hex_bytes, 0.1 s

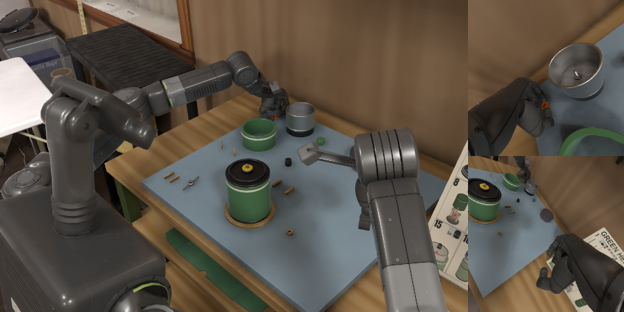R 188 560 586, -1 100 0, 33 1 94, 16, tips 17 25 106, 17 69 108, 6 44 74, -10 40 66, -21 39 59. L 74 732 1175, 0 100 0, -74 0 -67, 5, tips 18 -32 106, 18 -60 108, 7 -44 66, -10 -40 58, -21 -41 53. Base. Camera 745, -4 59 81, 100 6 0

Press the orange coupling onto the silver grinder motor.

800800800800800800D48800800800800800800800800800800800800800800800800800800800800800FFF800800800800800800800800800800800800800800800800800800
